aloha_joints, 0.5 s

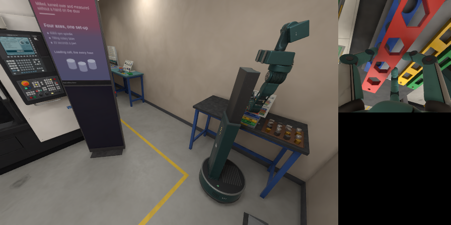R joints -87 13 100 -18 -77 -154, 137 426 92, 0 0 -100, -51 -86 0, 54, tips 0 -50 152, 24 14 149, -24 14 150. Torso joints 824. Base. Camera -509 -1096 775, -17 85 -50, 97 22 4
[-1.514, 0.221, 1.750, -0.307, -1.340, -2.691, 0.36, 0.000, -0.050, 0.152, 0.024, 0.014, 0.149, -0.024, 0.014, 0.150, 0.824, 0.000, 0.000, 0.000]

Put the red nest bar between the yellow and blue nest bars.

[-1.533, 0.058, 1.880, -0.330, -1.320, -2.647, 0.26, 0.000, -0.016, 0.143, 0.018, -0.004, 0.143, -0.023, -0.004, 0.146, 0.824, 0.000, 0.000, 0.000]
